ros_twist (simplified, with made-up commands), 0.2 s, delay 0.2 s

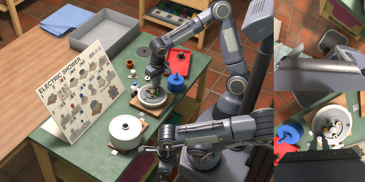R 423 -63 87, 0 0 -100, 35 94 0, 16. L 130 370 113, 0 0 -100, 42 -91 0, 110. Base. Camera -177 1031 1277, 39 -59 -71, -84 -55 0

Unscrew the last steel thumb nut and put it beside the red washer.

right_twist: {linear: {x: 0.000, y: 0.000, z: 0.000}, angular: {x: 0.00, y: 0.00, z: 1.86}}
right_gripper: {position: 0.000}
left_twist: {linear: {x: 0.000, y: 0.000, z: 0.000}, angular: {x: 0.00, y: 0.00, z: 0.00}}
left_gripper: {position: 0.110}
cmd_vel: {linear: {x: 0.000, y: 0.000}, angular: {z: 0.00}}
